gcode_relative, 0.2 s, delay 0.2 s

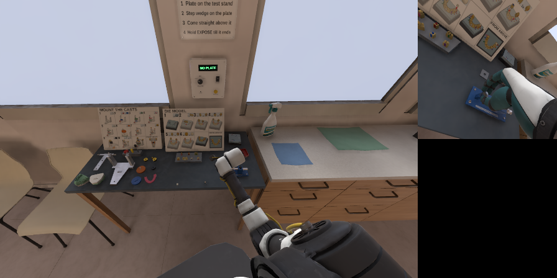R 488 -357 66, -1 0 -100, 89 -45 0, 9, tips 16 35 124, 24 59 125, 6 59 125, -10 41 58, -21 41 53. Base. Head -26 41. Camera 67 -40 729, 68 -32 -65, -43 -90 0

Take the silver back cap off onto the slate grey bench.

G91 G1 X0.1 Y0.3 Z-0.1 A0.0 B-0.2 C21.2 S0.0
M100 (ring) -0.9 0.8 -0.7
